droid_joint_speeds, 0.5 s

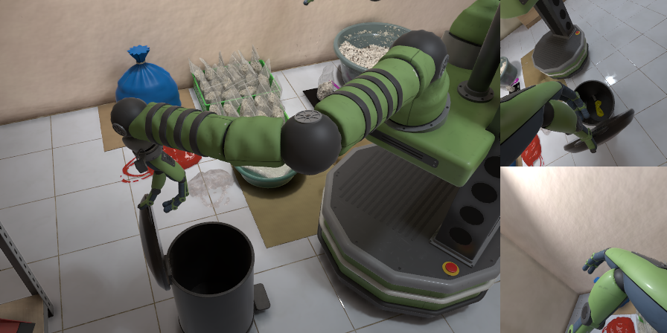R joints 3 44 -3 134 -28 -75 65, 609 -73 769, 44 88 -18, 90 -44 6, 118, tips 15 -28 141, 23 110 144, 6 110 144. L joints 97 64 80 87 106 -88 47, 382 747 617, 18 36 -92, 49 78 40, 42, tips 15 -12 147, 23 -69 144, 6 -69 144. Torso joints 272. Camera -245 1122 1463, 46 -52 -72, -75 -66 0

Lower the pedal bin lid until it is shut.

[0.00, 0.01, 0.00, 0.00, 0.00, -0.01, 0.00, 0.00, 0.000, 0.000, 0.000, 0.000, 0.000, 0.000, 0.000, 0.000, 0.000, 0.25, -0.05, -0.05, 0.83, -0.31, 0.26, 0.74, 0.66, 0.000, -0.001, -0.002, 0.000, 0.000, 0.000, 0.000, 0.000, 0.000, 0.003]
